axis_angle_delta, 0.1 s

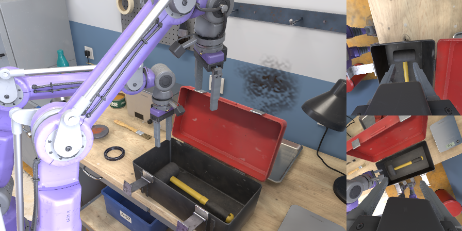R 387 -284 441, 17 9 -98, -51 -84 -17, 80. L 435 -95 187, 0 0 -100, 100 -6 0, 44. Camera -179 -620 767, 68 53 -51, 62 -79 0

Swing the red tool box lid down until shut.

right position: 3.0 0.7 -0.8; rotation: 0.22 -0.28 -0.94 9.1
left position: 0.2 5.0 0.2; rotation: 0.99 0.09 0.06 0.1
